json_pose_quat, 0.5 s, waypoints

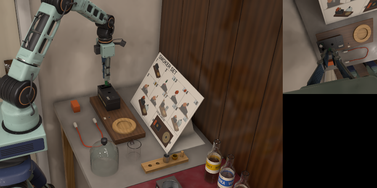R 468 296 185, 1 -1 -100, 2 -100 1, 13. Base. Camera -76 -1353 1261, 34 76 -56, 92 -38 3
{"arm": {"position": [0.468, 0.296, 0.185], "rotation": [0.007, 1.000, 0.010, 0.003], "gripper": 0.013}, "base": [0.000, 0.000, 0.000]}

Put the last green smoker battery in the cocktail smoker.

{"arm": {"position": [0.463, 0.335, 0.162], "rotation": [0.004, 1.000, 0.011, 0.004], "gripper": 0.008}}
